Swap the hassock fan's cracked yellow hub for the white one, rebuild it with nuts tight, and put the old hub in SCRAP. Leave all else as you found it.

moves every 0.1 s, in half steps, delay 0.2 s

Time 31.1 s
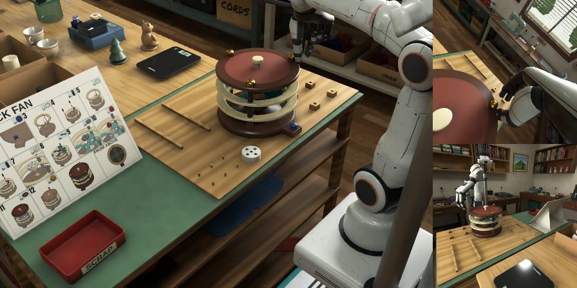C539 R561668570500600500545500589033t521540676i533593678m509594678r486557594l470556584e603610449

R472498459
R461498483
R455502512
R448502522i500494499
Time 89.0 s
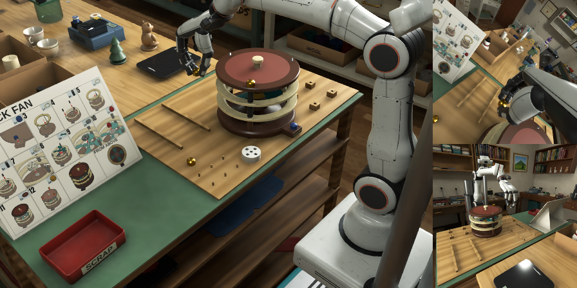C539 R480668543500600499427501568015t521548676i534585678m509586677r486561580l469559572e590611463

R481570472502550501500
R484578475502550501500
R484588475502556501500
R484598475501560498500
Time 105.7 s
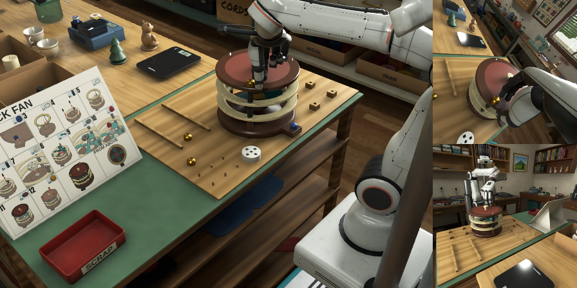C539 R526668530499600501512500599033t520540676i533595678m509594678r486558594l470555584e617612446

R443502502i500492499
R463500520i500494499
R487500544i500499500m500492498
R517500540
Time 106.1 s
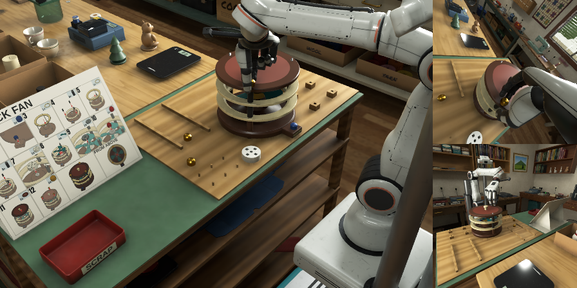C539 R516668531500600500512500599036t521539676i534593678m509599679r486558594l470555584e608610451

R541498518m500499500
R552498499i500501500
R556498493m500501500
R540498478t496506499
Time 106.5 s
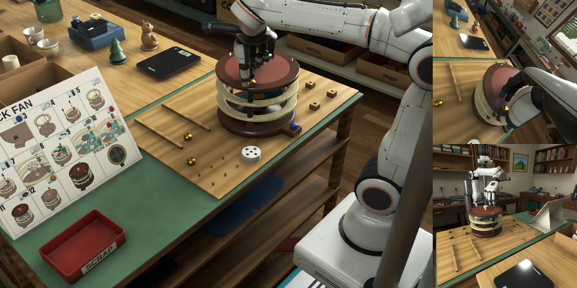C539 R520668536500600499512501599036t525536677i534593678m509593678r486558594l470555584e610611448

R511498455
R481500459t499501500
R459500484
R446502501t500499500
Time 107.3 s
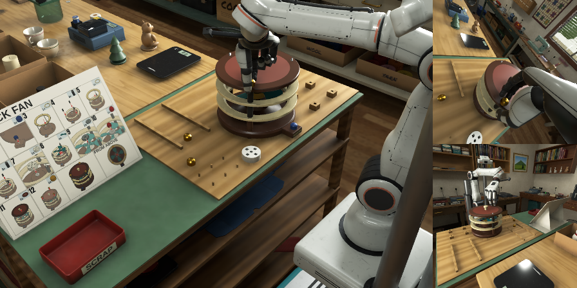C539 R516668531500600500512500599036t521539676i534593677m509599679r486558594l470555584e608611451

R541498516m500499500
R553498497i500501500
R556498495m500501500
R540498499t497505499
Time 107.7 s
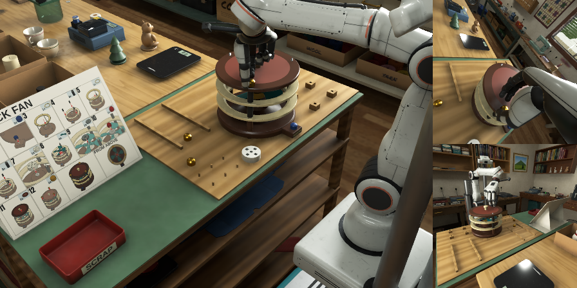C539 R520668536500600499512501599036t524536677i534593678m509592678r486558594l470555584e611611448

R516498501t499504500
R502500501501500498500t500501500
hold
hold
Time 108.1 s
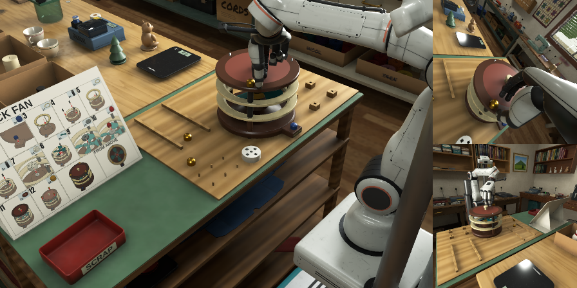C539 R527668536499600500512500599032t521540676i534593678m509593678r486558594l470555584e614612446

hold
hold
R501500502
hold
hold
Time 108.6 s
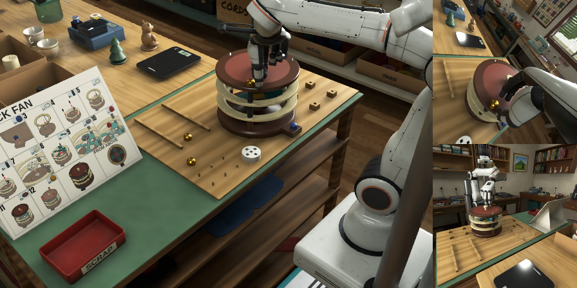C539 R526668536500600500512500599033t521539676i534593678m509593678r486558594l470555584e614612446

R498498472
R492498450
R475498464
R457500490
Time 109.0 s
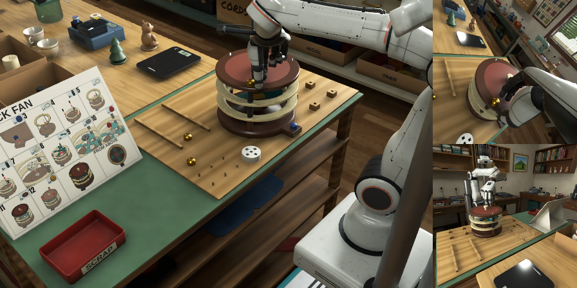C539 R525668531500600501512499599033t521539676i534594678m509593678r486558594l470555584e616612446

R445502503i500494499
R448502508i499493499
R469500528
R497500545i500500501m500494498
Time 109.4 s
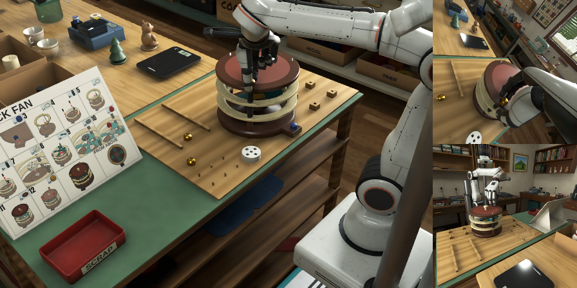C539 R516668531501600500512499599035t521539676i534593678m509599679r486558594l470555584e609611451

R528498533i500501500
R545498509m500500501
R553498497m500501501
R552500492
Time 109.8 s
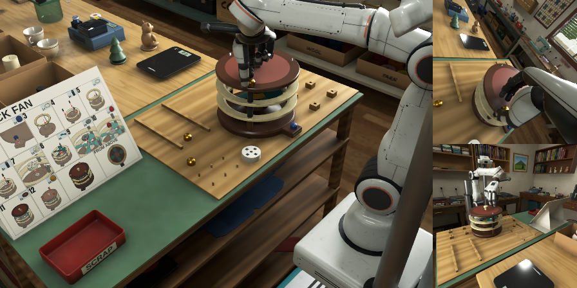C539 R519668536500600499512501599036t525536677i533593678m509593677r486558594l470555584e609611450

R533498472t496506499
R503498453
R475500466t500501500
R457502492
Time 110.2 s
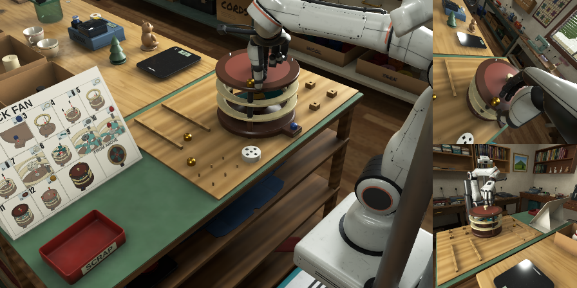C539 R525668530499600501512499599033t520540676i533594678m509594678r486558594l470555584e617612445

R443502502
R448502508i500492499
R469500528m501496499
R497500547i500499500m500493498
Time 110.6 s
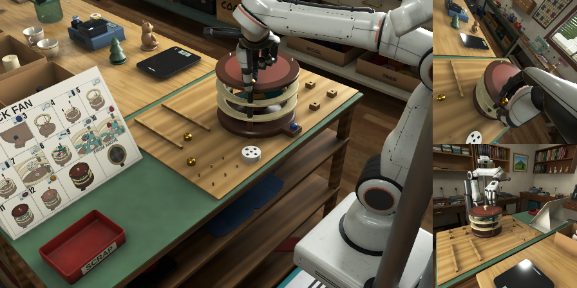C539 R516668531501600500512499599035t521540676i533594678m509599680r486558594l470555584e609611451

R525498534i500501500m500497499
R545498509i500502500m500500499
R554498495m500501500
R554500493
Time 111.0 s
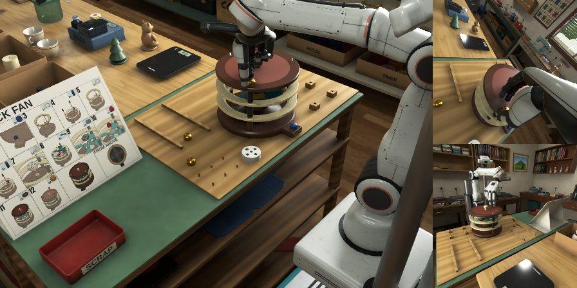C539 R519668536500600499512501599035t525537677i534593678m509593678r486558594l470555584e609611450

R533498472t496505499
R503498453
R475500466t500501500
R457502492t501500500
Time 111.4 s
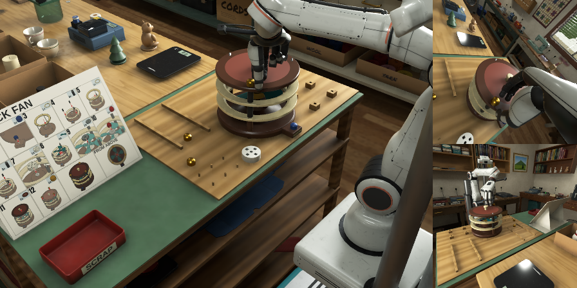C539 R526668530499600501512499599033t521539676i534594678m509594678r486558594l470555584e617612445

R445502503i500495499
R448502508i500492499
R469500528
R495500546i500499500m500494498
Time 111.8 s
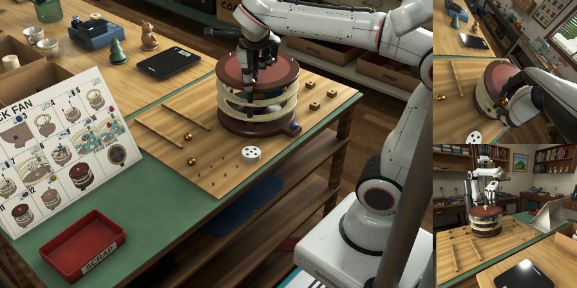C539 R516668531501600501512499599035t521540676i534594678m509599679r486558594l470555584e609611451

R525498534i500501500
R545498511m500499500
R554498495i500501500
R553498490t495503499m500501500
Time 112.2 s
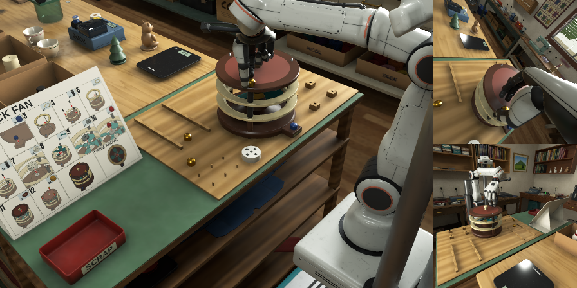C539 R519668536500600499512501599035t526537677i534593678m509593677r486558594l470555584e609611450

R531498472t495506499m500501500
R503500453
R475500466t500501500
R455500491t501499500
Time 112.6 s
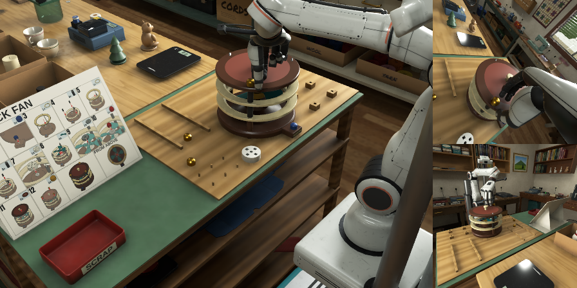C539 R526668531499600501512500599033t520540676i534593678m509594678r486558594l470555584e617612445

R443502502
R451502504i499493499
R488500511m501496499
R529500517i500499500m501493498
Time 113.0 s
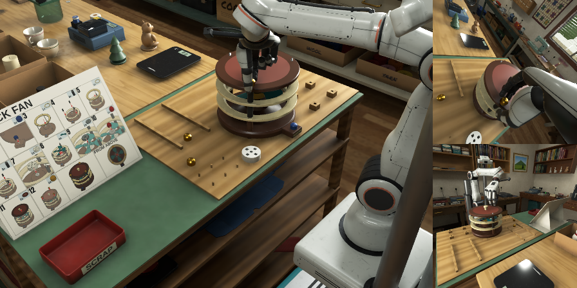C539 R516668530501600501512499599036t521539676i534594678m509599679r486558594l470555584e609611450

R532498511i500501500m500494499
Rm500498500
Rm500501500
Rm500502500
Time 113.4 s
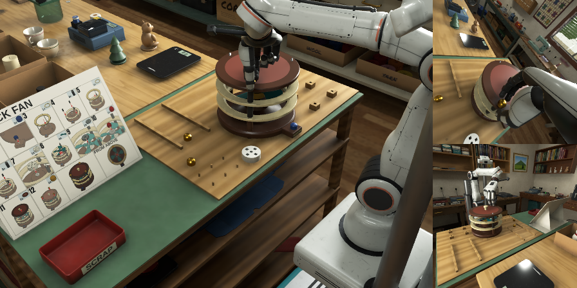C539 R520668533500600500512500599032t521539676i533593678m509592678r486558594l470555584e612611448

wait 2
Rt500505500i500495500m500495500
R499498498t500510500i500489500m500489500
Rt500502500i500499500m500499500
R500500500500494500500t500506499i500498499m500498499r500500497l501501498
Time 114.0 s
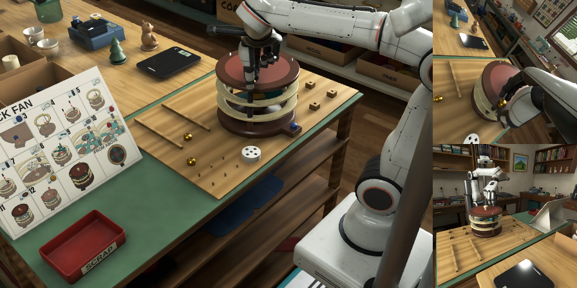C539 R520668532500600500512500599029t521541676i533591678m509591678r486558594l470555584e612611449

R502500501500466500500t501507497i499498498m499497497r500500496l501501496
R504498499500436500500t501510497i499495498r500500496
R504498499500426500500t501508498m500496499r500500496l501501496
R504496499501432502500m500496499r500500496l501501497
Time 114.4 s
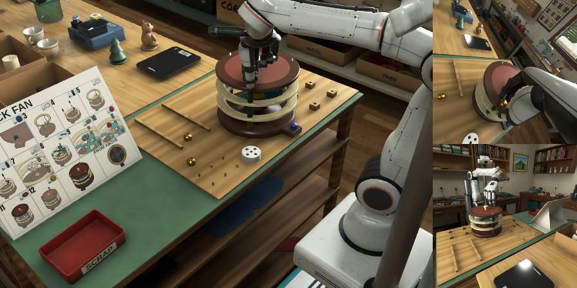C539 R520668532501600500494500600018t522548675i533587677m509588677r486558591l470556582e616612445

R504496501501440502500t499506499i500497500r500500496l501501497
R504498501501444502500i500496500r500501496l500501497
R502498501499444502500m500495498r499501496l500500497
R502498501499446502500t499507498i500495499m500495499r499501496l500501497
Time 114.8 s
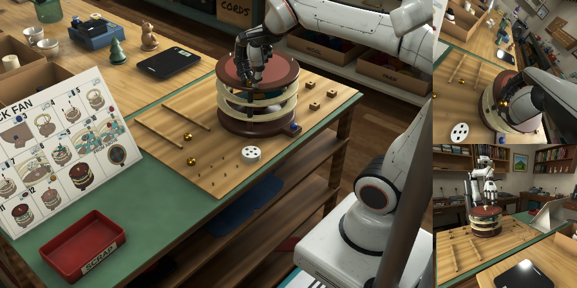C539 R520668532502600500446501584017t523549675i533587677m509588677r486558586l470557578e618614438

R504498501499446502500m500494499r499501496l500501497
R504498501499446502500t499508498
R502500501499444502500m500494498r500502498l500501498
R501498502499442502500i499496499r500502498
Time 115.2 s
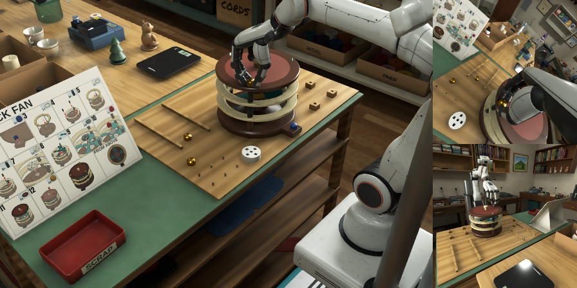C539 R521668533501600500417501555016t522549675i534586677m509587678r486559581l469559574e613613437

R501498502498438501500
R501500502498436499500
R501500502498432499500
R501500502496426499500
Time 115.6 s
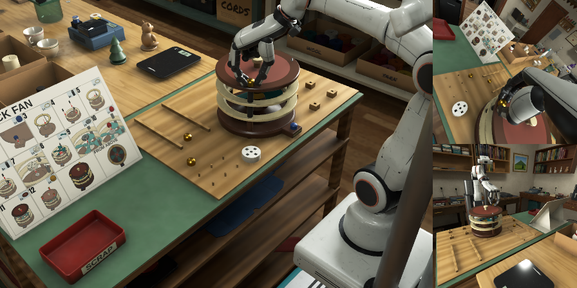C539 R521668533500600501401500513016t522549676i534585677m509587678r486561579l469560572e605611445

R501500502496422499500
R499500502497420497500
R499500502497418497500
R499500502497440497500
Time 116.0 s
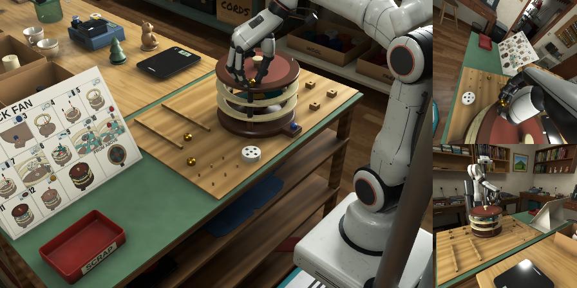C539 R521668533499600502409500458016t522549676i534585677m509587678r486561579l469560572e596610462

R498500501497474497500
R500500500497494497500
R500500500
Rt498509498i499496499
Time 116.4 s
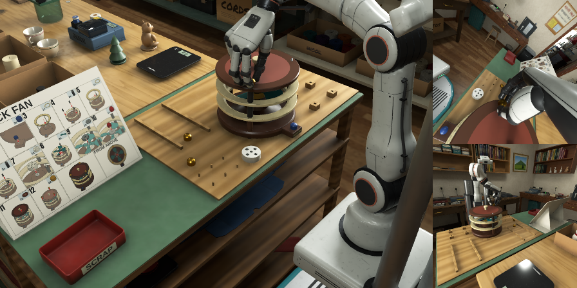C539 R521668533499600501430500428016t523549676i534585677m509586677r486561579l469560572e591612470

Rt498506498i499497499m500496499
R501498498t498507498
R500496500t498508497i499496499m500495498
R500492500t498508498i499497499m500496498
R500490500t498507498
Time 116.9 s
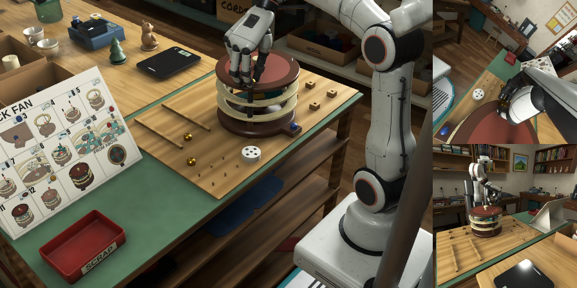C539 R521668533500600500430500429016t522548676i533585677m509587678r486561579l469560572e591612471

R501500498t498509498i499496499m500495498
hold
hold
hold
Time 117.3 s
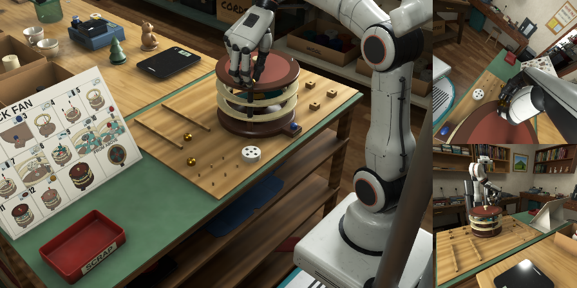C539 R521668533500600500430500429016t521548676i533585677m509586677r486561579l469560572e591612471

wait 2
Rt500505498i500498499m500498499
R500500500499500498500t500501500i500499500m500499500
Rt500499500i500501500m500501500
R500502500500506500500t500498500i500502500m500502500
R502502499500534500500t500498500i500503500m500503500
